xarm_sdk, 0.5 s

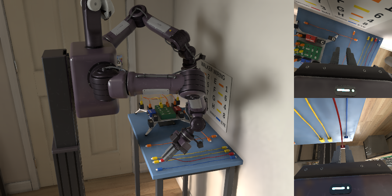R 319 -159 55, -71 -2 -71, 3 -100 0, 12. L 550 88 267, 27 6 -96, 24 -97 1, 19. Base. Camera -1 -1181 789, 21 90 -38, 97 -23 -2
right.set_servo_cartesian([318.7, -158.8, 55.3, -179.6, 45.1, 1.9])
right.set_gripper_position(92)
left.set_servo_cartesian([550.2, 88.3, 266.6, 179.7, -16.1, 13.7])
left.set_gripper_position(146)
base.move(0.0, 0.0, 0.0)

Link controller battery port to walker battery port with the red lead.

right.set_servo_cartesian([338.6, -181.7, 68.9, -179.5, 26.2, 12.0])
right.set_gripper_position(0)
left.set_servo_cartesian([553.9, 78.8, 260.6, 179.6, -17.8, 12.8])
